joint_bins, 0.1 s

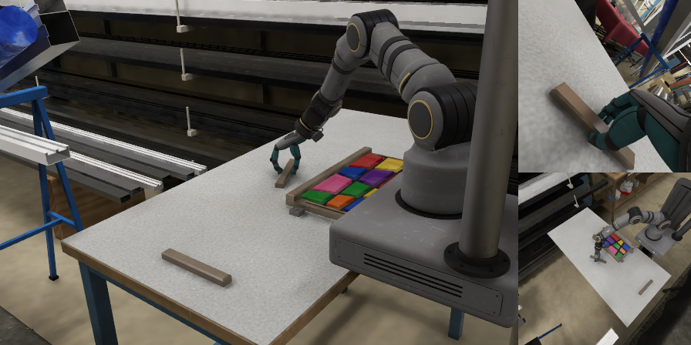R joints 30 59 -4 78 -117 -38 75, 553 -207 16, 0 0 -100, 92 40 0, 25, tips 13 21 105, 18 58 106, 3 59 105. Torso joints 582. Base. Camera -242 851 575, 59 -70 -39, -77 -63 -4

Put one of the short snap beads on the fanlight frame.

128 128 128 128 128 128 128 51 128 130 128 128 126 128 128 127 128 128 128 128 128
